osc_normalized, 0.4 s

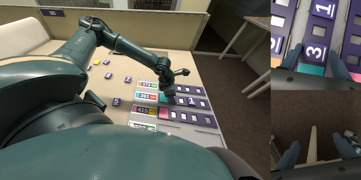R 551 -296 111, 0 -1 -100, -85 -53 0, 72. L 456 109 39, 24 -40 -88, -84 -54 1, 58. Base. Head 42 49. Camera 87 52 462, 48 44 -76, 67 -74 0

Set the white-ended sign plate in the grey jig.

[0.000, 0.000, 0.000, 0.000, 0.000, 0.000, -0.30, -0.154, 0.224, 0.196, 0.057, 0.050, 0.015, -0.48, 0.000, 0.000, 0.000, 0.000, 0.000]
